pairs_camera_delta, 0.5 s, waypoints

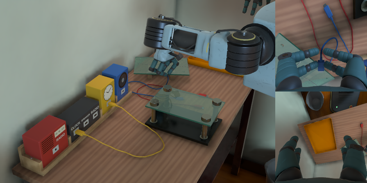R 507 -358 1582, -1 85 52, -70 37 -61, 112, tips 19 -66 131, 19 66 131, -19 66 131, -19 -66 131. L 110 -67 1552, 2 85 52, -71 38 -59, 8, tips 19 12 109, 19 -12 109, -19 -14 110, -19 14 110. Base. Camera 1599, 1 -85 -52

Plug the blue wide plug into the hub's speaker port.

R: position x=+0 y=+0 z=+0 rotation rx=+0.1 ry=+0.0 rz=+0.0 | L: position x=-74 y=+33 z=-51 rotation rx=+0.5 ry=-12.9 rz=-8.0 grip=-1 thumb thumb_x=+0 thumb_y=+0 thumb_z=+0 index index_x=+0 index_y=+0 index_z=+0 middle middle_x=+0 middle_y=+14 middle_z=-9 ring ring_x=+0 ring_y=-13 ring_z=-9 | base forward=+0 left=+0 turn_left=+0.0
